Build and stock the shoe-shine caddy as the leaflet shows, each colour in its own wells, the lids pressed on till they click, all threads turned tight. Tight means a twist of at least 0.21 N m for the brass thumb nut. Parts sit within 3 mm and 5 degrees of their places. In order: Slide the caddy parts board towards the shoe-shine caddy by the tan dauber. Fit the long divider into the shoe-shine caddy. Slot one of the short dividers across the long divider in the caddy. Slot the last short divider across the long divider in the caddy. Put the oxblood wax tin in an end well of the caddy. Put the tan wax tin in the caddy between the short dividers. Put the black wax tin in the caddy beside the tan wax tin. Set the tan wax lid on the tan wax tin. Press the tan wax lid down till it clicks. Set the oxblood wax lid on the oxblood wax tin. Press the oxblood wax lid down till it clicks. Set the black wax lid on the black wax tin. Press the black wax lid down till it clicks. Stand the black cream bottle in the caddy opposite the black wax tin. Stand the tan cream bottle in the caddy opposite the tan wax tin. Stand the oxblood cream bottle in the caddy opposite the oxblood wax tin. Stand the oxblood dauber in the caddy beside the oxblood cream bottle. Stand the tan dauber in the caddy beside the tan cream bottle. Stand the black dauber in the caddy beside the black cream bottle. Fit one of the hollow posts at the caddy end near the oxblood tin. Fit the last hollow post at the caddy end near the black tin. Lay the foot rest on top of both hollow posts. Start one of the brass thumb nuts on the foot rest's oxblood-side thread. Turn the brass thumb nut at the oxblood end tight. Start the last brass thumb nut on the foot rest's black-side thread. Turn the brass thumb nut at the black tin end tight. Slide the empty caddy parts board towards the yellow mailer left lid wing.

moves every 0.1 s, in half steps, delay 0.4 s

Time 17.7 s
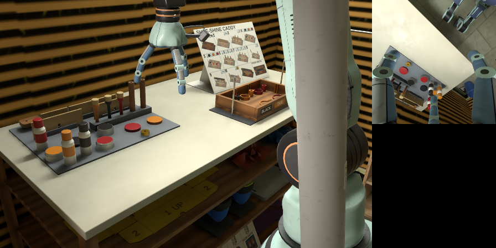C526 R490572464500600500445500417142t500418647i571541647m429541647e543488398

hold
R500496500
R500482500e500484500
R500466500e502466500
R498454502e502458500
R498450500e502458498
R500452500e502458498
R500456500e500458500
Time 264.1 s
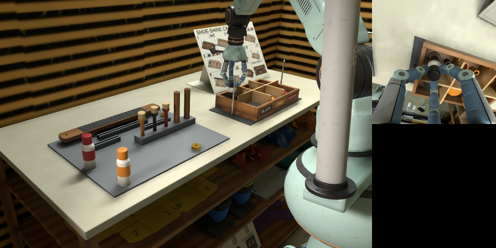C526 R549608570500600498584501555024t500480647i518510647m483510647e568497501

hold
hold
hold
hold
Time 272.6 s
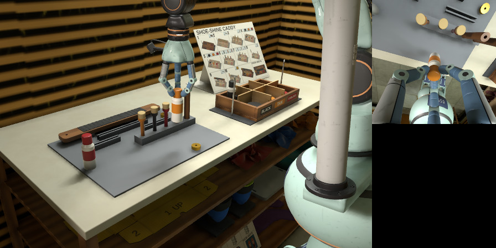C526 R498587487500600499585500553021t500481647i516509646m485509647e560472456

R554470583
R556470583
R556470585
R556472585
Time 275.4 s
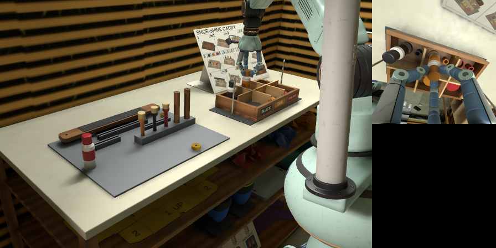C526 R566603588501600500584499555021t500481646i516510646m484509647e576504509

R500500500498500500500
R500502500496500499500
R500502500496500499500
R500502500496500499500
R502502500496500499500
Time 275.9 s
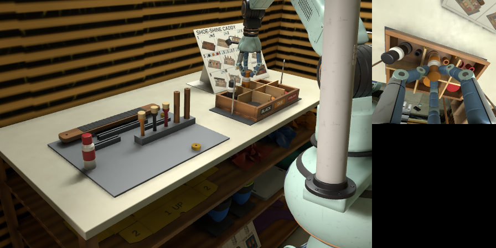C526 R566603588501600500584499555021t500481646i516510646m484509647e576504509

R502504500
R500506500
R498508500
R500508500
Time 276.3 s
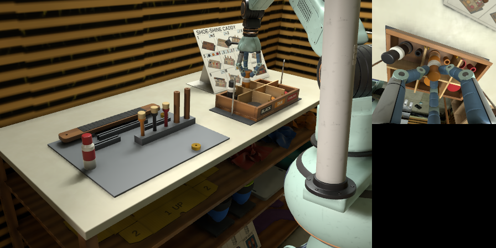C526 R566604588502600497584500555021t500481646i516510646m484509647e576506510

R500510500
R500510500
R500510500
R500508500
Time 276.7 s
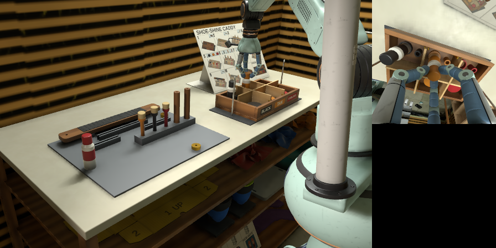C526 R566605588502600496584500555021t500481646i516510646m484509647e576507511

R500506500
R500504500t500506498i494496498m507495497
Rt500500501i499500500m501500500
Rt500498500i502501500m498501500
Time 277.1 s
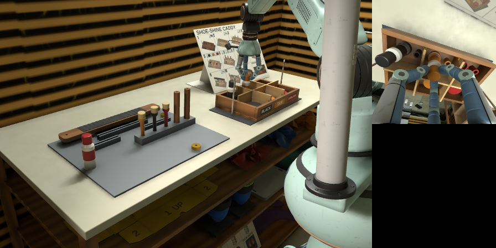C526 R566607588502600496584500555021t500481646i516510646m484509647e576508511

Rt500496500i504502500m496502500
Rt500495499i505503500m494503499
hold
Ri502501500
